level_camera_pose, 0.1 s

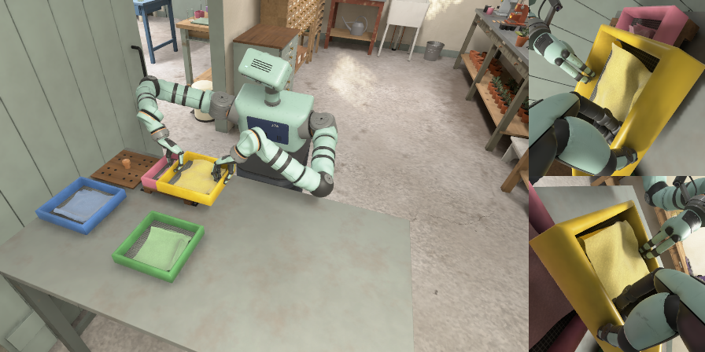R -305 716 908, -11 95 -30, 94 0 -33, 6, tips 13 30 104, 18 48 106, 3 49 105. L -118 716 843, -11 95 -30, 95 1 -33, 6, tips 14 -30 104, 20 -48 106, 5 -49 105. Base. Camera 858, 3 63 77, 100 -4 0
R424679477489595470594500467006t500500500i500500500m500500500 L470679461489595470595501467006t500500500i500500500m500500500 B500500500

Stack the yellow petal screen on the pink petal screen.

R423679478490595469594500467000t503524489i498482492m500491495 L469678462490595470595500467000t501476489i496519491m500509496 B478461499
